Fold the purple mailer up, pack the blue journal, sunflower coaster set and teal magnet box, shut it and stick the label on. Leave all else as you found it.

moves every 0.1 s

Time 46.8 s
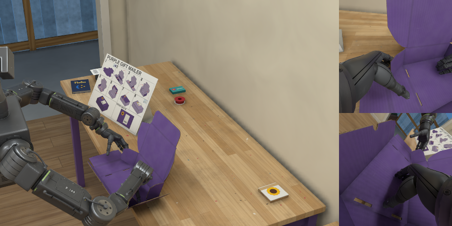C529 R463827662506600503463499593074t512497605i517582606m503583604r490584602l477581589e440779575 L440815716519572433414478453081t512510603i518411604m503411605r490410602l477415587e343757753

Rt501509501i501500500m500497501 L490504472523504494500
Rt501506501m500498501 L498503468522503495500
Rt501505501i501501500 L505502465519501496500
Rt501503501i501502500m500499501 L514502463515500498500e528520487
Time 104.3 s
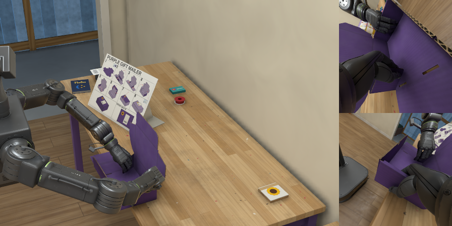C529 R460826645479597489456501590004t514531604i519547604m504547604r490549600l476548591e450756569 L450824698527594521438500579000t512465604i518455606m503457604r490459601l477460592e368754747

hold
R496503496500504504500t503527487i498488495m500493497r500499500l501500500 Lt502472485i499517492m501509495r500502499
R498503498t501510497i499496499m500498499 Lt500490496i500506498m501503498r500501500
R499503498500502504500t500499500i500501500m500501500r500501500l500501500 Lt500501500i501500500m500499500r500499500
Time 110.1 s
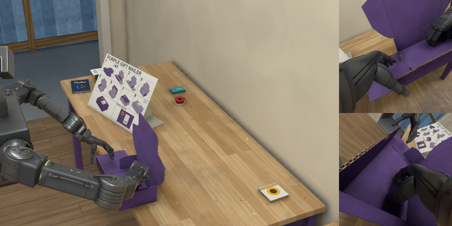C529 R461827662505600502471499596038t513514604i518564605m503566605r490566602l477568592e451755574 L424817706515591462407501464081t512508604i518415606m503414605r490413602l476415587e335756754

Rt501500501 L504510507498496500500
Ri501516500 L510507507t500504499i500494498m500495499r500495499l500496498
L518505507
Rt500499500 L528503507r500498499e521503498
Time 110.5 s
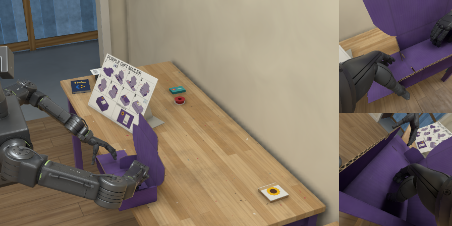C529 R461827662506600501471500596038t513515605i518564605m503566605r490566602l477568592e451755575 L427819708516591461408500461081t512512603i518409604m503408605r489408602l476411585e336757753

Rt500498500i501516500 L538502508e530504496
L545501501e537506494
Ri501517500 L546501490e541510490
Rt500498500 L540501476t501499500e540514487
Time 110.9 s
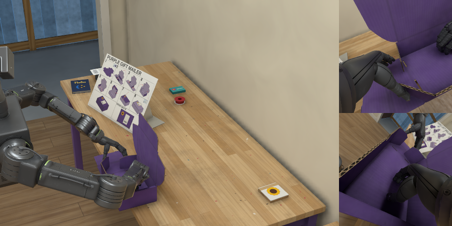C529 R461827662506600501471500596038t513514604i518564605m503566605r490566602l477568592e451755575 L438819709516591461408500461081t512513602i518409604m503408605r489408601l476410584e346759752

Rt500497500 L530501464e536517485
L519501456e530518484
Ri501518500 L510500451t503499500e526519483
Ri501518501 L504500456e520517485
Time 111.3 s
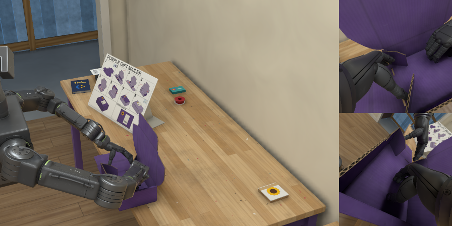C529 R461827662505600502471500596038t513514604i518564605m503566605r490566602l477568592e451755575 L446819696516591461408500461081t511511602i517409604m503408605r489408601l476410584e356764748

Rt500497501 L502500469t504500499e513512490
Lt503501499i501499499e506507495
L500501493i501499499
Rt500497500 L501501499t502502500i501499499
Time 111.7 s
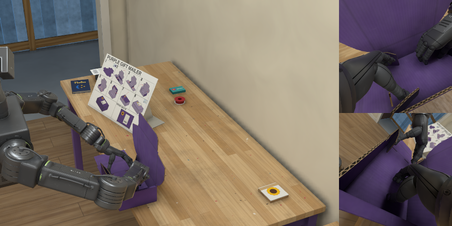C529 R461827662505600502471499596039t513514605i518564606m503566605r490566602l477568592e451755574 L446819690517591461408500461081t514511602i518411604m503408605r489408601l476410584e360767745

Ri501519499 L503502502t500502500i500500499m500501500
L506502505t499497501i500501500m500503500
L509502508t499494502i500501500
L509501509t499497501i500498499m500501500
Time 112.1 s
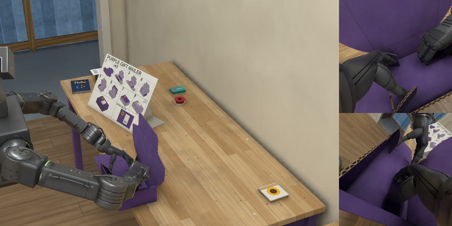C529 R461827662505600502471500596039t513514604i518565605m503566605r490566602l477568592e451755574 L447820691516591461408500461081t513508603i517417606m503411605r489408601l476410584e360767745

L508501507t500501500i500495498
Rt501496500i502519499 Lm500498500
Li500494498
Ri502520500 Lt500503500
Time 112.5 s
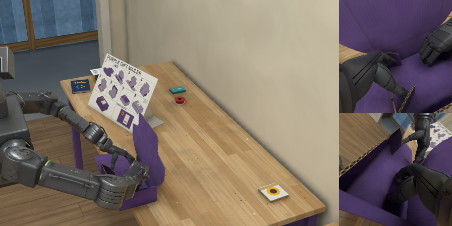C529 R462827662505600501471500596039t513513604i518565604m503566605r490566602l477568592e451755574 L449820692517591461408500461081t512509603i517414605m503411605r489408601l476410584e361766745

hold
Rt500496501i501519500 Lt500503499
Ri501519500 Lt500501499
Li500497499
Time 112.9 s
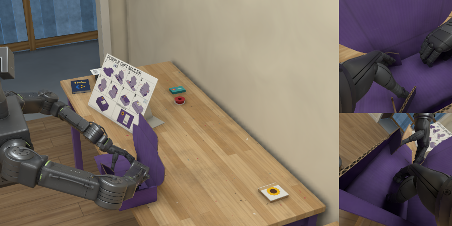C529 R462827662505600502471500596041t513512604i518565605m503566605r490566602l477568592e451755574 L449820692517591461408500461081t512511603i517413605m503410605r489408601l476410584e361766745

hold
Ri501519500 Lt501501500m500499500
Rt500498500
hold
L500502501
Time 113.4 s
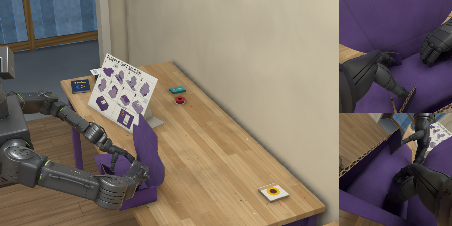C529 R461827662505600502471500596041t513512605i518565605m503566605r490566602l477568592e451755574 L449820692517591461408500461081t512510603i517411604m503409605r489408601l476410584e361766745

Rt499499500
hold
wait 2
Le495509497
Rt499500500i501520499 Le490519493
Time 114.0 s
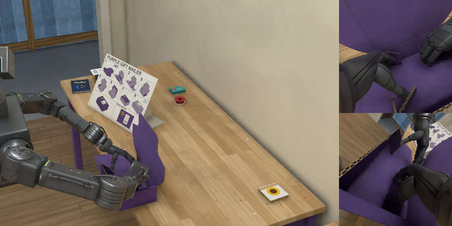C529 R461827662505600502471500596041t513512604i518565605m503566605r490566602l477568592e451755574 L449820692517591461408500461081t513510603i517411604m503409605r489408601l476410584e360767745

Le486528489
Le485533486
Le484535483
Le486531484
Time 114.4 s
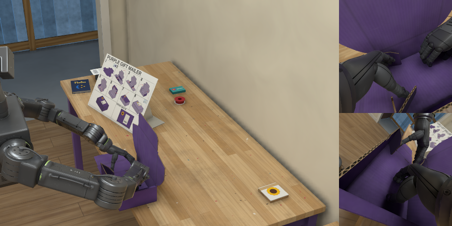C529 R461827662505600502471500596040t513513604i517565605m503566605r490566602l477568592e451755574 L449820692516591461408500461081t513510603i517411604m503409605r489408601l476410584e356776741

Ri501519500
hold
hold
Rt500500501
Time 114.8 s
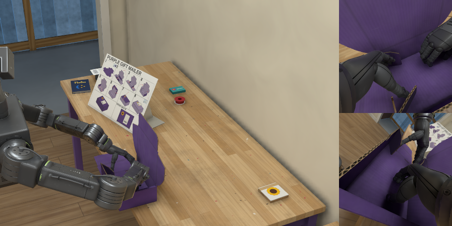C529 R461827662505600502471500596040t513512604i517565605m503566605r490566602l477568592e451755574 L449820692516591461408500461081t513510603i517411604m503409605r489408601l476410584e354781739

hold
Ri502519499
L501501502
L494501515
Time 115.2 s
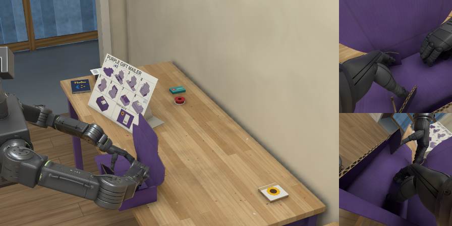C529 R462827662505600501471500596040t513513605i518565605m503566605r490566602l477568592e451755574 L449820692517591461408500461081t513510603i517411604m503409605r489408601l476410584e354781738

Rt499500500 L485500533500502500500
L474499548500502499500
L466498557501503497500
L459498558502502493500
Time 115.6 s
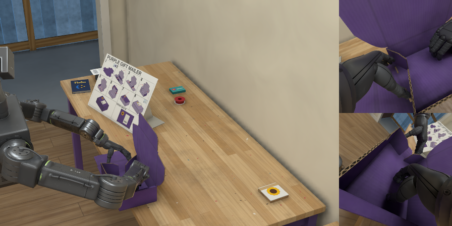C529 R462827662506600501471501596040t513513605i518566605m503566605r490566602l477568592e451755575 L444819701517591461407501462081t513511603i517410604m503409605r489408601l476410584e345775744

Ri501518500 L454497556504501488500m500501500r500501501l500501501
L450498545506500483500t500502499i500499499m500499499r500500499l500500499
Rt499500499 L447501530507500481500r500500499
L447505516507502480500r500499499
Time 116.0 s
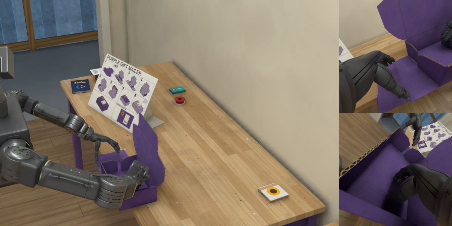C529 R461827662505600501471500596040t513513605i518565605m503566605r490566602l477568592e451755574 L427818719531589467409518463081t513512602i517411604m503409604r489409601l477412585e324766749

L448510506506503479500e437493487
Rt499501500 L450514500505505478500
L450519498505505478500l499497498
L449527498507504478500
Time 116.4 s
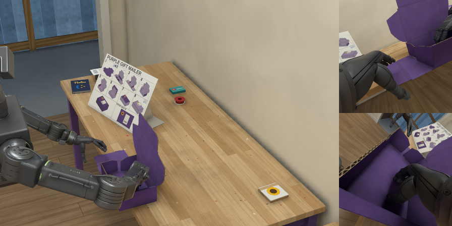C529 R461827662505600502471499596040t512512604i517565605m503566605r490566602l477568592e451755574 L413820719550581470415541469081t513513602i517412605m503408604r489408601l477412586e305767742

L447538499508502478500
L451549499509500480500
Rt500502500i502518500 L462559497507499485500
L480559497504499490500
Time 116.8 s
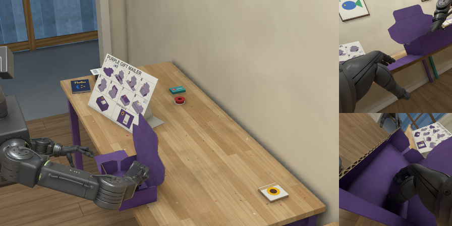C529 R461827662505600502471500596040t512513604i517565605m503566605r490566602l477568592e451755574 L400831718566571476425562476081t513513602i517412605m503408604r489408601l476411585e288790705

L500552500
L518538506
L532523512
L534504513l500499499
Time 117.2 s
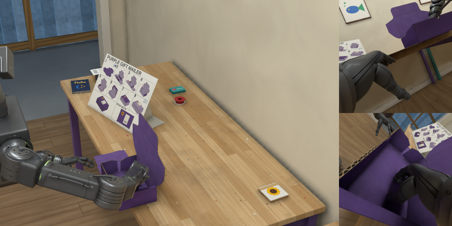C529 R461827662505600502471499596040t512513604i517566605m503566605r490566602l477568592e451755574 L402844719570567477429566477081t513513602i517412605m503408604r489408601l476411585e297799695

Rt500501501 L526486511
L517469506
Ri502517500 L510456501
L509450493500499500500
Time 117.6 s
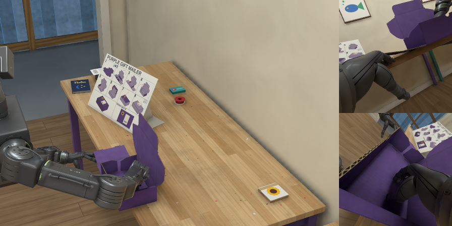C529 R462827662506600502471500596040t513513605i518566605m503566605r490566602l477568592e451755574 L408839721570568477428566476081t513513602i517412605m503408604r489408601l477412586e298798702

Rt500501500 L510449484500497500500m500500501l499497498
L511452474500495500500
L513456466500492499500
L514463460501490499500
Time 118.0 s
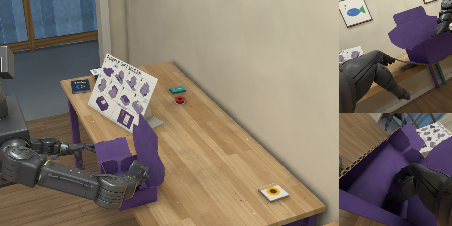C529 R461827662506600502471500596040t513513605i518565605m503566605r490566602l477568592e451755574 L411822715571568481429565473081t513513602i516412604m503408605r489408601l477412585e293791711

L515470455501487498500i502496498e506504501
L515478454502485499500m500500499e511514488
L515485456502482500500i503496497e514524471
L514490459502480501500i502496497e516530455
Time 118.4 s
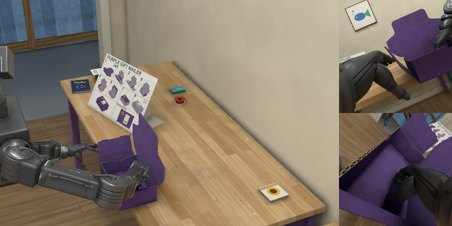C529 R461827662506600502471500596040t513513605i518565605m503566605r490566602l477568592e451755574 L415815704573567491434567465081t513513602i517411604m503409604r489408601l476411585e296793709

Rt500501499 L514494463502477503500i502496497e519533439
L511497470502480503500i502496497e517527441
L508498481501486502500i502496496e513517458
Rt500501500 Li502495496
